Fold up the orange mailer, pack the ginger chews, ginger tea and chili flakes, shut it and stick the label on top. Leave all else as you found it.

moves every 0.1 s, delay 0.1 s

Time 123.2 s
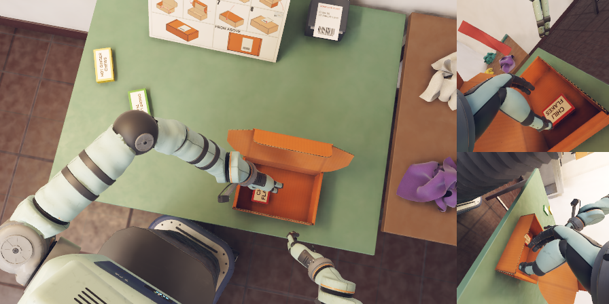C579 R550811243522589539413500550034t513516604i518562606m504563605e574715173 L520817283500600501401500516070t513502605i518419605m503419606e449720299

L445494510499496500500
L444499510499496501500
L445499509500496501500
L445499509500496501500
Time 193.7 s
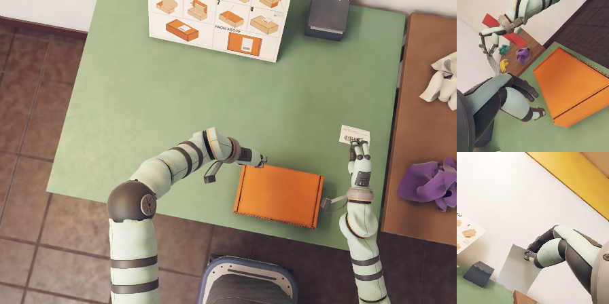C579 R576783305494548587517414549000t513536603i517542605m504544604e594799186 L514808296503600500400503506024t512479605i518443605m504442606e456715260

R461517468500495500500
R461517468500495500500 L498498499500500500500
R462517468501495500500 L499498499
R462517469501495500500
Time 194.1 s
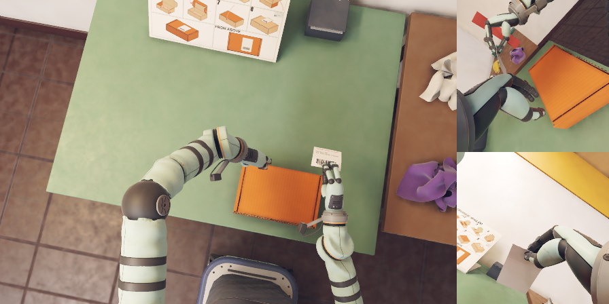C579 R559791291488549586514415550000t513536603i517542605m504544604e584804172 L515810297500600500400500509024t512479605i518443605m504442606e460716261

R463517469500495500500e468501469
R463517469500495500500e472498470
R473513477500496500500e479497478
R488505489
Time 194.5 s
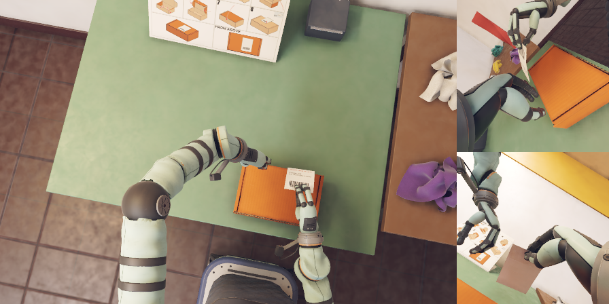C579 R543799277482548586510414550000t513536603i517542605m504544604e569805157 L515810297500600500400500509024t512479605i518443605m504442606e460716261

hold
Rt505524487
hold
R500499499
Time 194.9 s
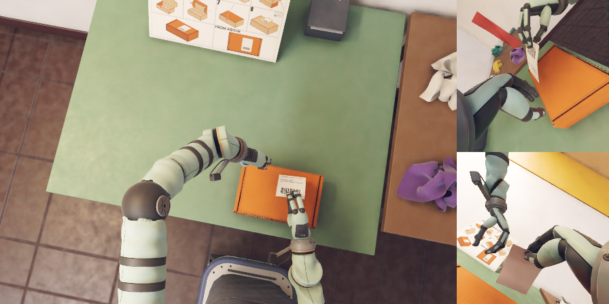C579 R540800274481549585509414551000t513536603i517542605m504544604e567804155 L515810297500600500400500509024t512479605i518443605m504442606e460716261

R499502499
R498512499
R497520498 L503499498
R498519493 L518504493
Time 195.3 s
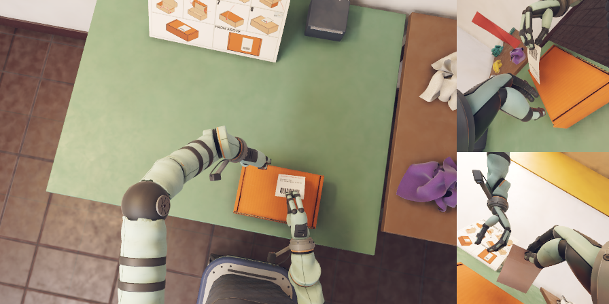C579 R539803274481549585509414551000t513536603i517542605m504544604e569805156 L515810296500600500400500509024t512479605i518443605m504442606e460716261

R498515488 L533508488
R498514486 L538509486
R498514486 L538508485
R498515488 L538508485
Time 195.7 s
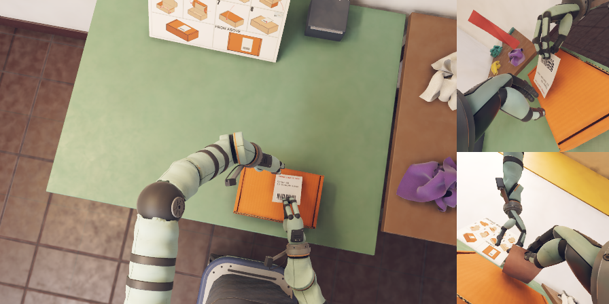C579 R538811270481548585509414551000t513536603i517542605m504544604e578805156 L527814293500600500400500509024t512479605i518443605m504442606e468719260

R498516491 L535508487
R498517492 L520504492
R498515493 L506500497
R498508496
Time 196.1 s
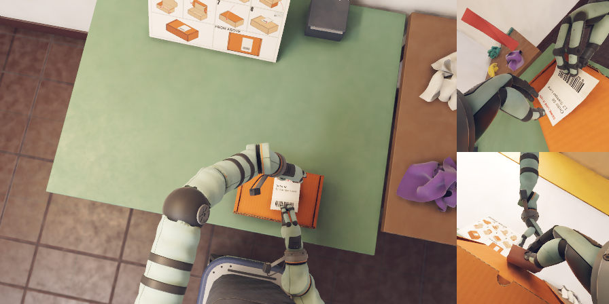C579 R538819266480548585509414551000t513536603i517542605m504544604e583805155 L541817288500600500400500509024t512479605i518443605m504442606e478723259

hold
hold
hold
L498506486
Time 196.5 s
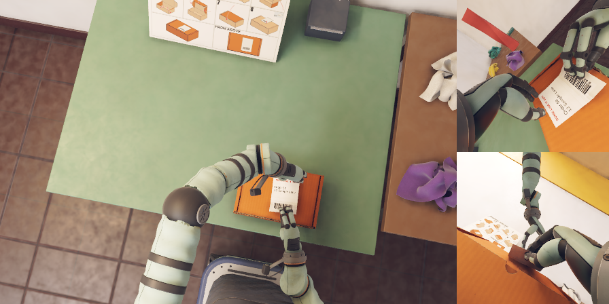C579 R537821265480548585509414551000t513536603i517542605m504544604e584805156 L541817288500600500400500509024t512479605i518443605m504442606e478723259

L497515476
L498519482
L499519493
L499511499
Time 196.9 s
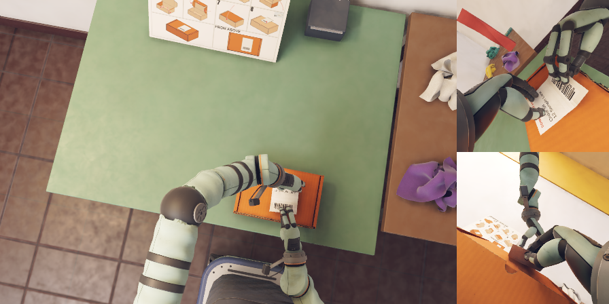C579 R537821265480548585509414551000t513536603i517542605m504544604e584805156 L540823282500600500400500509024t512479605i518443605m504442606e477726259

Lm499499500
Lt501500500
L499506499
Ri498478486m500492495
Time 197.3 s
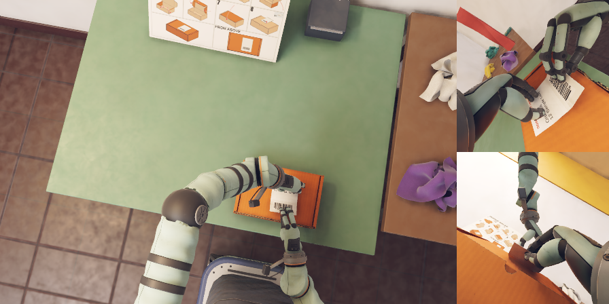C579 R537821265480548585509414551000t513536603i517543605m504543604e584805156 L541825282500600500400500509024t512479604i518442605m503442605e477728259

hold
R500499501t504519491i498483490m500494496 Lt501500500
R501498502t501507498i499494498m501498499 L498506496i499500501m500499501
R503497504t500499500i499500500m501501500 L498506493
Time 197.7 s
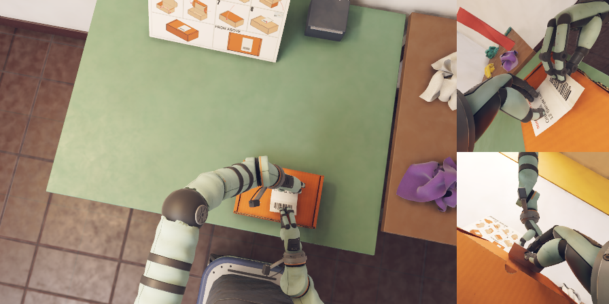C579 R537821265480548585509414551000t513536603i518543605m503543604e584805156 L541825282500600500400500509024t512479604i518443605m503443605e477728259

R502496504i500501500m501502500 L497506491
R501495501t499498499i500501499m500502500 L496506489t502500500
R500494498t499498500i500502499m500503500 L497507487t502501501
R500493496t499495500i500507500m500506501 L497507488i501499500
